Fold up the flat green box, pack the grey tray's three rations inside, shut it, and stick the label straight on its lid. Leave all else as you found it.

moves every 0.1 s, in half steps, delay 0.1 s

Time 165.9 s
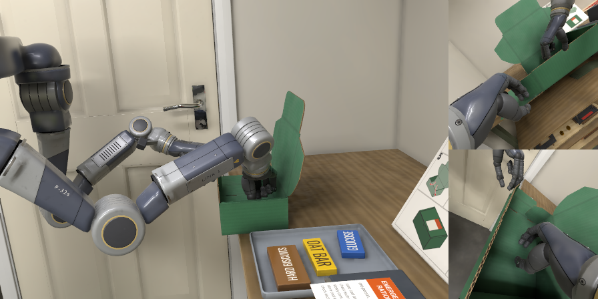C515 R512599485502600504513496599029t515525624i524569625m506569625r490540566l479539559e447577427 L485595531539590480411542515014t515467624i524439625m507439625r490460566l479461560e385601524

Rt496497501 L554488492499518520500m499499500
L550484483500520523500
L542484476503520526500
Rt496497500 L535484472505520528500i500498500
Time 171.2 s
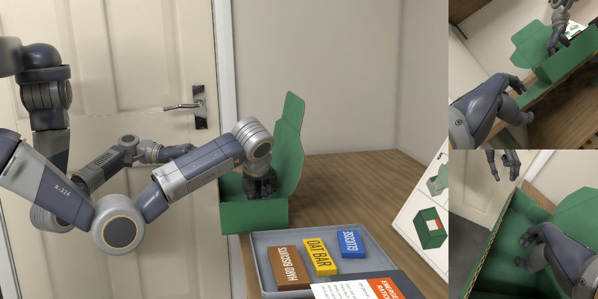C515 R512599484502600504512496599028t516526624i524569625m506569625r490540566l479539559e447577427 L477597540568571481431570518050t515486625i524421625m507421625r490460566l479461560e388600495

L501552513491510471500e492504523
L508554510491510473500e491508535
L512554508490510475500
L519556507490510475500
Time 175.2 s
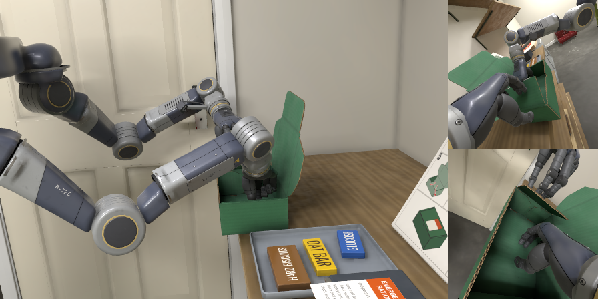C515 R512599485502600504512496599029t516525624i524569625m506569625r490540566l479539559e448577427 L501578516512594467469535589050t515486625i523422625m506420625r490460566l479461560e421573564

L522530479524526504500i500496500
L523534485522524504500i500497500
L519534493524516504500
L513534497524508504500i500502500
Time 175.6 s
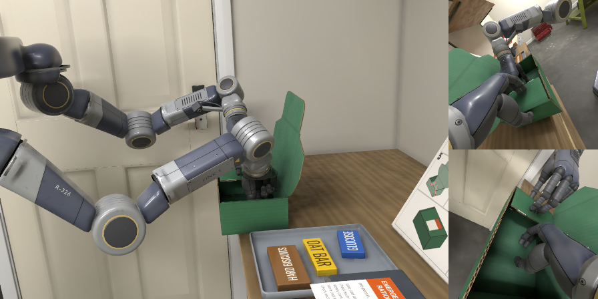C515 R512599484502600504512496599028t516525624i524569625m506569625r490540566l479539559e448577427 L505584513503598482486518597052t515486625i524418626m506421625r490460566l479461560e433564562

L509522498514502502500m501500501
Li500502500
Li500501500
L502504501
L502504501502500501500t500496500i500504500
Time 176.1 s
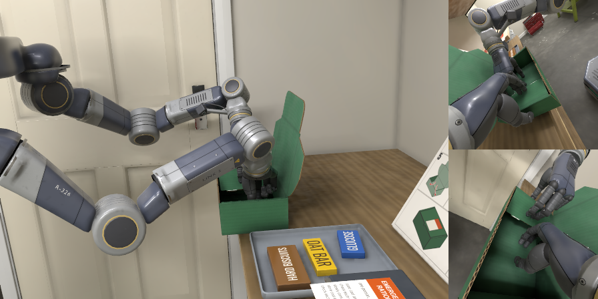C515 R512599484502600504512496599028t516525624i524569625m506569625r490540566l479539559e448577427 L506587513501600491487509599051t515486625i524420626m507421625r490460566l479461560e436562561

L501508502508500502500t500495500i500505500
Rt497498501 L501512504512500501500t500495500i500505500m499500500
L501514504514500502500t500496500
L503516505516498502500t500496500i500501500
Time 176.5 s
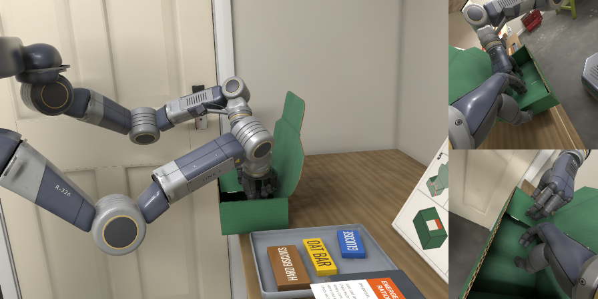C515 R512599484502600504512496599028t516525624i524569625m506569625r490540566l479539559e448577427 L506588513501600496488505599045t515481625i524424626m507420626r490460566l479461560e436561561

L503514505516498502500t500496500
L502512507514500502500t500496500e505486504
L501510504510500501500t500495500
Rt497498502 L501508504508500502500t500496500
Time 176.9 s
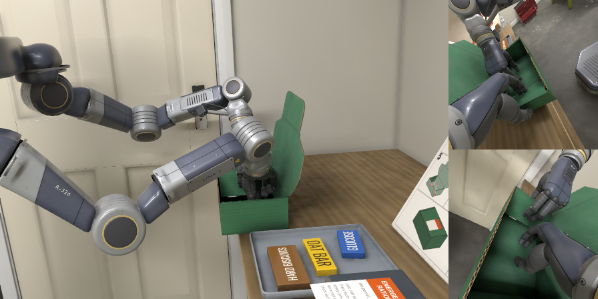C515 R512599484502600504512496599028t516525624i524569625m506569625r490540566l479539559e448577427 L506591515499600507487493599040t515477625i524424626m506420625r490460566l479461560e438559561

L501508504506500502500t500496500
L502506507506500502500t500496500
L502506507506500502500t500496500
Lt500496500
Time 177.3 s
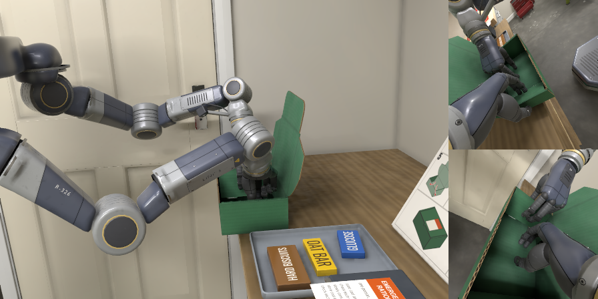C515 R512598484502600504512496599028t516526625i524569625m506569625r490540566l479539559e448577427 L506592516498599511487488598035t515471625i524424626m506420625r490460566l479461560e438558561

Rt496497500 L501504504504500499500t500496500
L501504504506500500500t500496500
Lt500496500
Lt499496500
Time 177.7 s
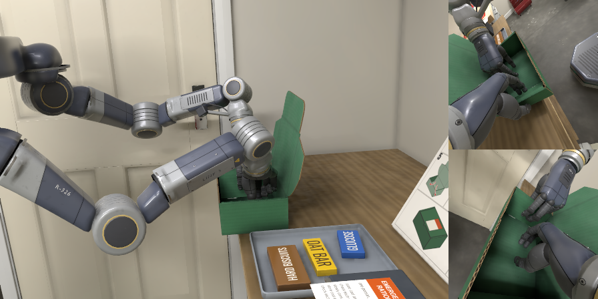C515 R512599485502600504512496599028t516525625i524569625m506569625r490540566l479539559e448577427 L506592517498599515487485598030t516467625i524423626m506420625r490460566l479461560e439557561

Rt497497501 Lt500500499m500501500
Lt500494497i499505499m500504499r500500499l500500499
Lr500500498l500499498
Lr500500497
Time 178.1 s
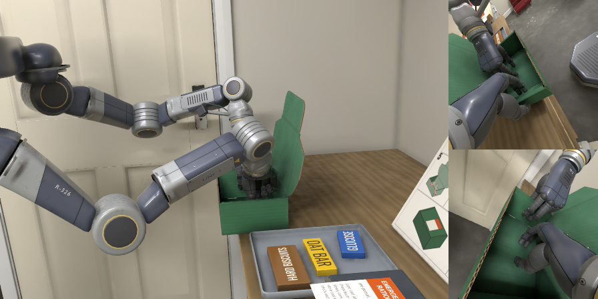C515 R512599485502600504512496599028t516525624i524569625m506569625r490540566l479539559e448577427 L506592517498599516487484598027t515464624i524424625m506422625r490460565l479461559e439557561

Rt497496501 L502502501t501493498i500505499l501500498
Lt501492498m500503499r500500498
Lt501492498i500506500l500500498
Lt501491497i499506499m500503499r499499498
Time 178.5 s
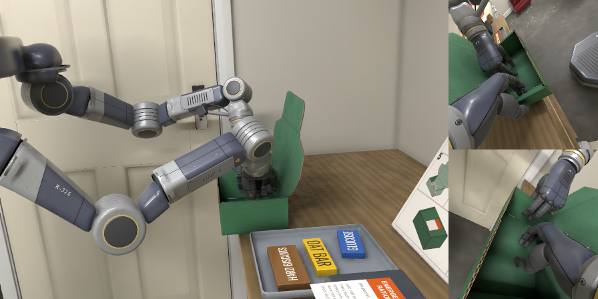C515 R512599485502600504512496599029t516525624i524569625m506569625r490540566l479539559e448577427 L506592517498599516487484598023t515463623i524425625m506424624r491460563l479461557e439557561

Lt501491497i499506499m500503500
Lt501489497i499506499m500503500
Lt501489496r500500499l500499499
Lt501487495i500507499m500503499
Lt502486495i500508499m500504499r500499499
Rt497498500 Lt502485494m500505499r500499499l501500499
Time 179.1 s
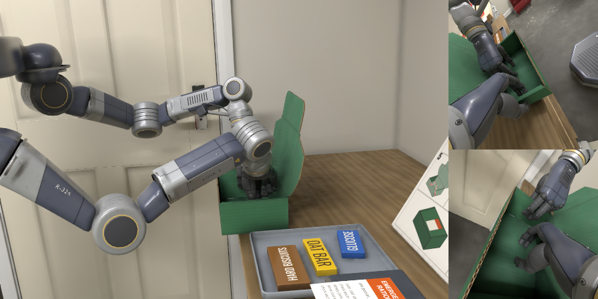C515 R512599485502600504512496599029t516524624i524569625m506569625r490540566l479539559e448577427 L506592517498599516487484598020t515462623i524428625m506426624r490459560l478459555e439557561

L502502499498500501500t502484494i499509498
L502500501488500499500t502482493i499509498m500506499r500500499
L501498502478500496500t502481493i499510498
Rt496498502 L501496502474500497500t502480492m500506499
L501496502472500497500t502479491i499511497m500507498
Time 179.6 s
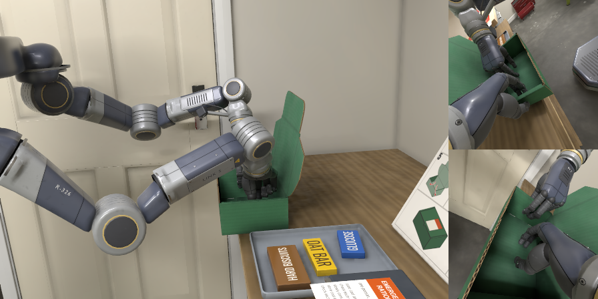C515 R512599485502600504512496599029t516524623i524569625m506569625r490540566l479539559e447577427 L506592518500600504487496599018t516461623i524429625m506427624r490458559l479459554e436561562

Rt496499502 L502496501474500497500t502478491m500508498l500500499
L502494501476500498500t502477490i498511497
L502494501480502499500t503476489i498511497m499508497r500499499
L502494499486502498500t503474488i498512497m499508497
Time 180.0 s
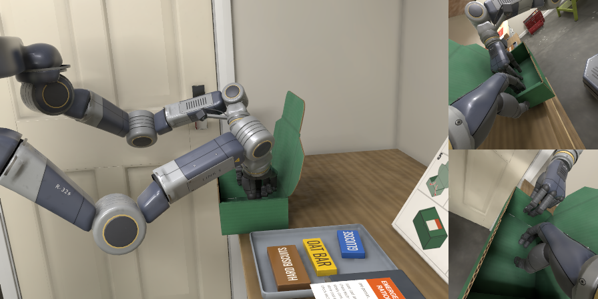C515 R512599485502600504513496599029t516525625i524569625m506569625r490540566l479539559e448577427 L506592518502599486487514598015t515460623i523430625m506429624r490458559l478459553e433565561

L503492497490500497500i499513497m499509497
L503490497492500498500t504473487m500509497r500500499l500499499
L501490496492500500500t504472486i499513497m500509497
L501490496492500500500t504470485i498514496m500510497
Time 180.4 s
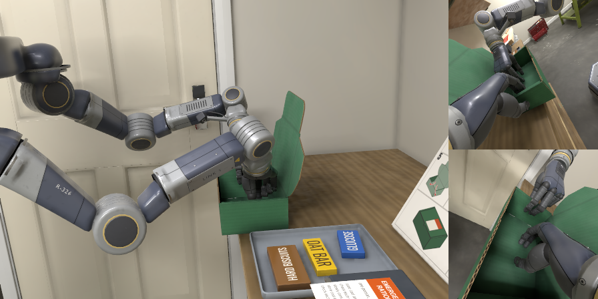C515 R512598485502600504513496599029t516525625i524569625m506569625r490540566l479539559e448577427 L506591518503598480488520597014t515460624i524431625m506430624r490458558l478459553e432566561

Rt496499500 L501488496492500498500t504468484i498514496
L501488496492500498500
Lt505466482i499515495m500511496r500499499
Rt497500500 L502490494498500499500
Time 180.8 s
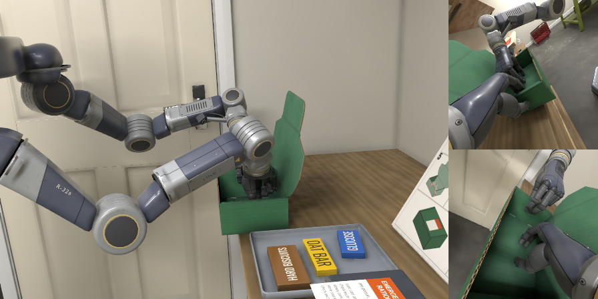C515 R512599485502600504513496599029t516524624i524569625m506569625r490540566l479539559e448577427 L506591518503597476487524596014t515460624i523432625m506431624r490458558l478459552e432567561

L502490492508500500500t505465481r500499499l500500499e506484508
L503492490520500501500
L503494490524500502500
Rt496501501 L501496488526502503500
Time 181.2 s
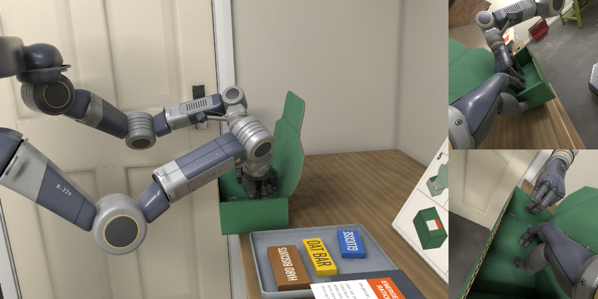C515 R512599485502600504513496599029t516524624i524569625m506569625r490540566l479539559e447577427 L506591518502599483487517598013t515460624i524433625m507431624r490457557l478459551e433564562

L501498490528502503500
L503500490528500503500t505464479m499509497
L503502490528500503500
L502504492526500503500
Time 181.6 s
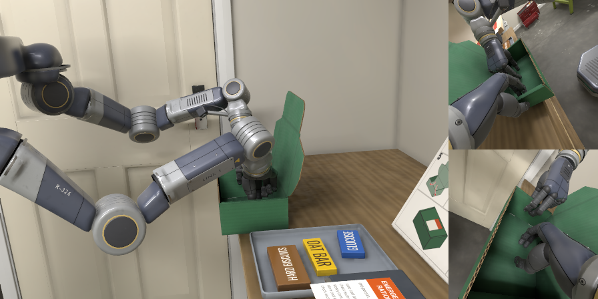C515 R512599484502600504513496599028t516525624i524569625m506569625r490540566l479539559e447577427 L506591517500600502487498599013t515461625i524434624m506432623r490457556l478459551e436560562

Rt497500501 L502506494518500501500t506462478i498511497r500500499
hold
Lt506462479m499508499
hold
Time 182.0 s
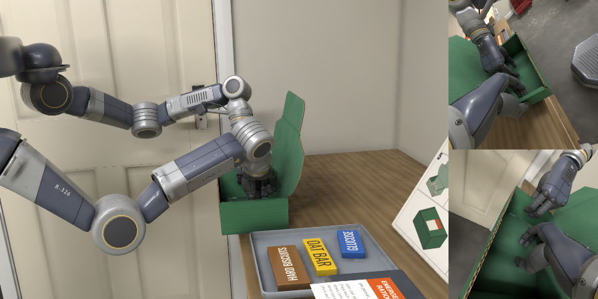C515 R512599484502600504513496599028t516526624i524569625m506569625r490540566l479539559e447577427 L506591517499599514487486598014t515463625i523435623m506432622r490457556l478459551e438557561

L502506499501500502500t506461478i499510498
L502504501494500500500
L501504502482500499500
L501502502476500498500
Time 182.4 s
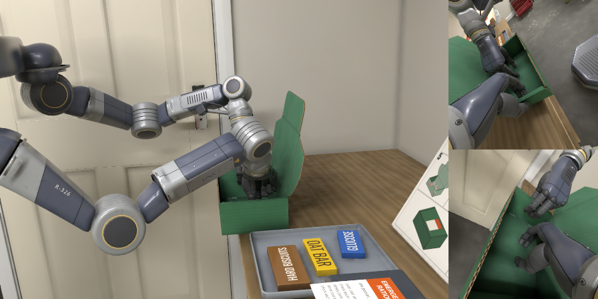C515 R512599484502600504513496599028t516526624i524569625m506569625r490540566l479539559e447577427 L506591517499599511487489599014t515462625i523435624m506432623r490457556l478459551e438558561

Rt497499501 L501502502476500498500
L501500502476500498500i498513496m500509497e486514505
Rt498500501 L502498501476500498500
L502496499480500497500
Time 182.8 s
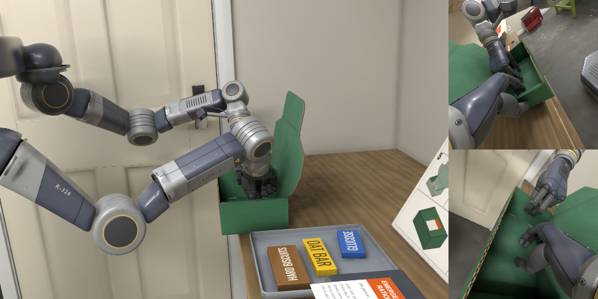C515 R512599485502600504513496599029t516525624i524569625m506569625r490540566l479539559e448577427 L506591518501600491487509599013t515460624i523433624m505431624r490457556l478459551e434563562

L502494499486500498500
L503492497488500499500
L501490496488500499500t506465480i499515496m500511496
L501488496488500499500
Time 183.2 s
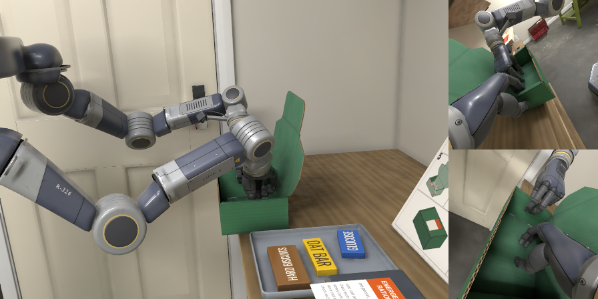C515 R512599485502600504513496599029t516525624i524569625m506569625r490540566l479539559e448577427 L506591518502598479487521597013t515459624i523432625m506430625r490457556l478459551e432566562

L501488496488500497500
hold
hold
Rt497501501 L502488494496502499500
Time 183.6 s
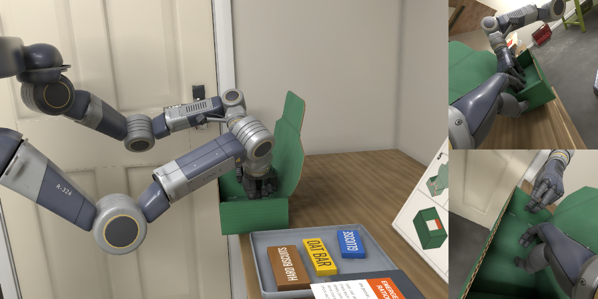C515 R512599485502600504513496599029t516525624i524569625m506569625r490540566l479539559e448577427 L506591519503596474487526596012t515458623i524432625m506430625r490457556l478459551e431567561

hold
Rt496501501
L502490494498500499500
hold
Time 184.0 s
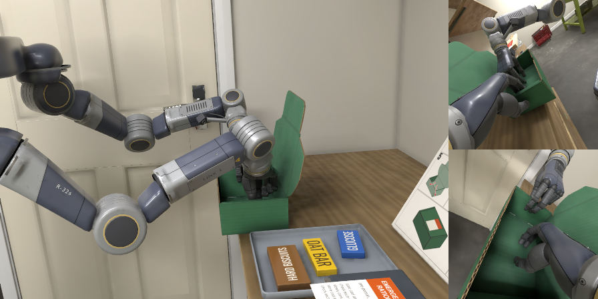C515 R512598485502600504513496599029t516525625i524569625m506569625r490540566l479539559e448577427 L506591519503596473488527595012t515458623i524433625m506431625r490457556l478459551e431567561

Rt496500500
Lt505474487i498511497m499508497
L502492492504500499500t501491497i499504499m500503499
L503494490510500501500t500501500i500499500m500499500
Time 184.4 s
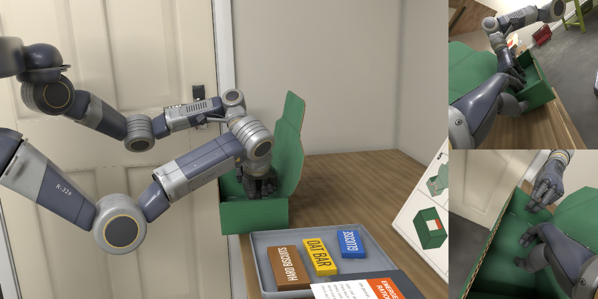C515 R512598485502600504513496599029t516525625i524569625m506569625r490540566l479539559e448577427 L506591519503596473487527595012t515458623i524433625m506431625r490457556l478459551e431567561

L503494488514502502500t500501500i501497500m500497500
L505500491516502502500t500501499i501496500m500496500
L504506495516500502500t500500499i500496500m500496500
L504508495516500500500t500510499i499496500m500495500r500502504l501501504
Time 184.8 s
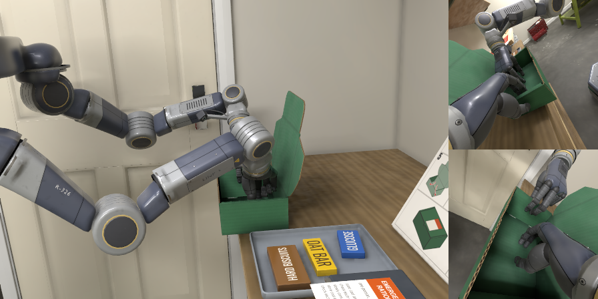C515 R512599484502600504513496599028t516526624i524569625m506569625r490540566l479539559e447577427 L506590517502598483488517598022t515465625i524429625m506428625r490457556l478459551e433564561

Rt497499501 L504508495522500502500t500512499i499496500m500496500r500501503l500501503
L502510492528500503500t500511499m500497500r500502506l501502506
Rt497498501 L502510492530500504500t500504500r500501504l500500503e518474501
L502510492530500504500t500499501m500500501r500500504l500500503e519472499
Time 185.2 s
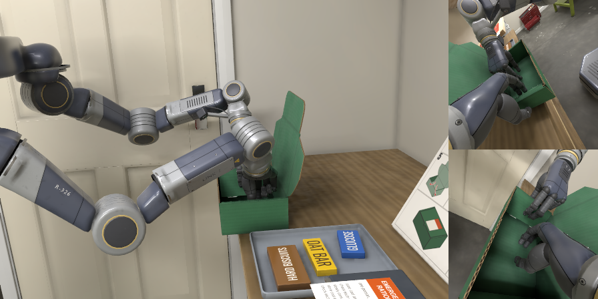C515 R512599484502600504513496599028t516526624i524569625m506569625r490540566l479539559e447577427 L506592517500600499488501599038t515476624i524424625m506422625r490459560l478460555e436561561

L502510492530500504500i500501500r500500502l500500502
L502510494528500503500r500500502l501501502
L503508497516500502500i500502500m501501500r499500503
hold
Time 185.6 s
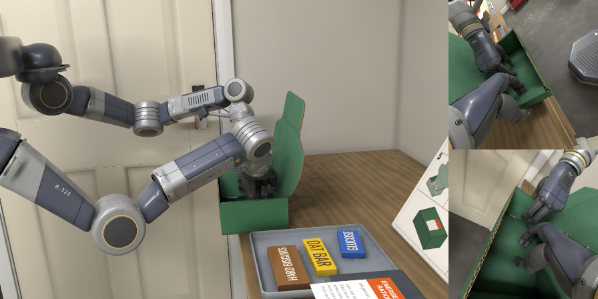C515 R512599484502600504513496599028t516526624i524569625m506569625r490540566l479539559e447577427 L506593516498598522488478597038t515475625i524424625m506422626r490459564l478461558e441556560

Rt497497501 Lm500501500r500501502l500500501
L501502502500500500500m500501500
Lm500502500
Lt500497500m500505500
Lt500495500i500499500m500501500
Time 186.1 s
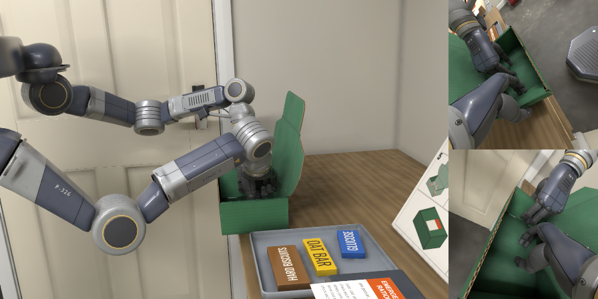C515 R512599484502600504513496599028t516526624i524569625m506569625r490540566l479539559e447577427 L506593516497597524488476596037t515475625i524425625m507423626r490460566l478461560e441555560

Rt498497501 Li500499500
Lt500496500
Lt500500499m500502499
Lt501488496i499507499m499508498r500500499l500500499
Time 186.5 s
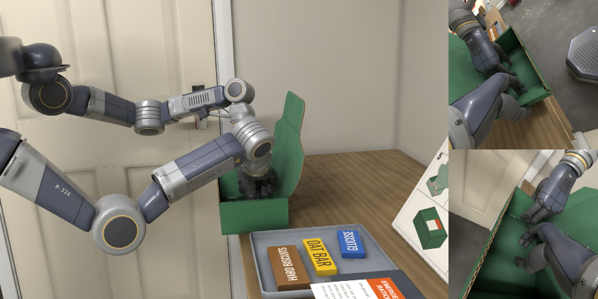C515 R512599484502600504513496599028t516525624i524569625m506569625r490540566l479539559e447577427 L506593516497597524488476596033t515471625i524424625m507423626r490460566l478461560e441555560

Rt497497501 Lt503474490i499514497m499515495r500500497l501500497
Lt504465484i498518496m499519494
Lt504466484i499512497m500512496r500500497l501499497
Rt497497501 Lt505465483m500510497r500500497
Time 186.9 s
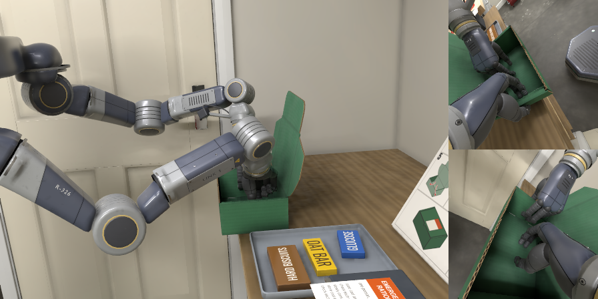C515 R512599484502600504512496599028t516525624i524569625m506569625r490540566l479539559e448577427 L506594516497597524489476596019t515467623i523435623m506432623r490458565l479461557e441555560

Lr500500497l500500498
Lr500500497l500500498
L502502501i499508498m499511497r500500498l500500498
Lt504467484r500499498l500499498
